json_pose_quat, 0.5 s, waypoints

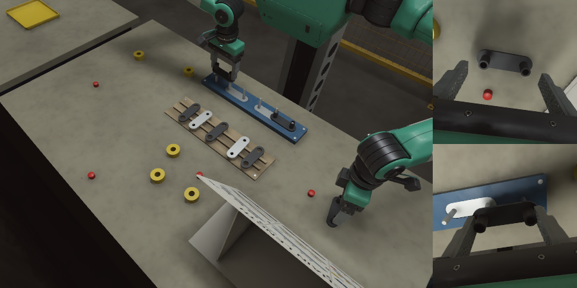R 369 -72 86, 1 -1 -100, 0 -100 1, 78. L 513 458 57, 0 -1 -100, 96 28 0, 97. Base. Camera 987 446 742, -45 -40 -80, -68 73 2
{"right": {"position": [0.369, -0.072, 0.086], "rotation": [0.007, 1.000, 0.002, 0.006], "gripper": 0.078}, "left": {"position": [0.513, 0.458, 0.057], "rotation": [0.003, 0.602, 0.799, -0.004], "gripper": 0.097}, "base": [0.000, 0.000, 0.000]}

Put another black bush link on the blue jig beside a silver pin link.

{"right": {"position": [0.369, -0.074, 0.080], "rotation": [0.006, 1.000, -0.001, 0.006], "gripper": 0.067}, "left": {"position": [0.511, 0.457, 0.042], "rotation": [0.002, 0.607, 0.795, -0.004]}, "base": [0.000, 0.000, -0.001]}
